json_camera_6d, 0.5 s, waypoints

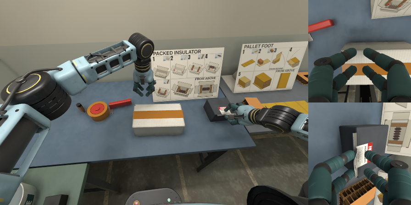R 376 53 594, -6 0 100, -8 -100 0, 15, tips 19 -15 131, 19 16 131, -19 15 131, -19 -15 131. L -45 -54 577, -1 60 80, 100 1 0, 10, tips 19 14 131, 19 -13 131, -19 -13 131, -19 13 131. Base. Head -6 50. Camera 1410, 0 -64 -77
{"right": {"position": [0.376, 0.053, 0.594], "rotation": [-0.995, 0.078, -0.065, -0.078, -0.997, 0.000], "gripper": 0.015, "thumb": [0.019, -0.015, 0.131], "index": [0.019, 0.016, 0.131], "middle": [-0.019, 0.015, 0.131], "ring": [-0.019, -0.015, 0.131]}, "left": {"position": [-0.045, -0.054, 0.577], "rotation": [0.005, -0.799, 0.601, 1.000, 0.009, 0.004], "gripper": 0.010, "thumb": [0.019, 0.014, 0.131], "index": [0.019, -0.013, 0.131], "middle": [-0.019, -0.013, 0.131], "ring": [-0.019, 0.013, 0.131]}, "base": [0.000, 0.000, 0.000], "head": [-0.105, 0.871]}

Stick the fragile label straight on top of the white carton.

{"right": {"position": [0.376, 0.061, 0.593], "rotation": [-0.994, 0.081, -0.067, -0.081, -0.997, -0.002], "gripper": 0.000, "thumb": [0.019, -0.006, 0.131], "index": [0.019, 0.009, 0.131], "middle": [-0.019, 0.007, 0.131], "ring": [-0.019, -0.007, 0.131]}, "left": {"position": [-0.028, -0.058, 0.583], "rotation": [-0.028, -0.800, 0.600, 1.000, -0.019, 0.021], "gripper": 0.010, "thumb": [0.019, 0.014, 0.131], "index": [0.019, -0.013, 0.131], "middle": [-0.019, -0.013, 0.132], "ring": [-0.019, 0.014, 0.131]}, "base": [0.000, 0.000, 0.000], "head": [-0.105, 0.871]}
